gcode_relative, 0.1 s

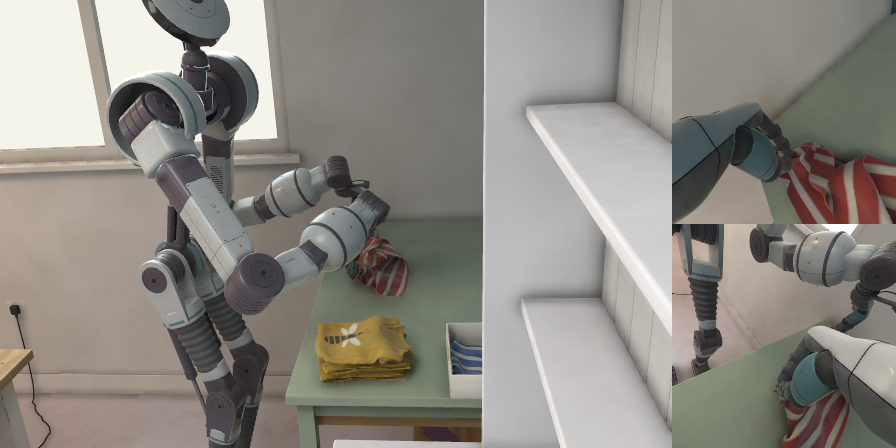R 418 105 843, 0 0 -100, -59 81 0, 0, tips 20 51 151, 26 66 154, 6 64 152. L 351 476 845, -1 1 -100, -10 -100 -1, 0, tips 22 -51 152, 32 -68 154, 5 -64 152. Base. Camera 907 -1690 1685, -26 90 -35, 96 26 -7

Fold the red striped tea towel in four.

T1 G91 G1 X1.1 Y-0.4 Z4.8 A0.2 B0.0 C-1.2 S0.0
T2 G91 G1 X3.1 Y0.2 Z4.7 A0.2 B0.0 C0.3 S0.0
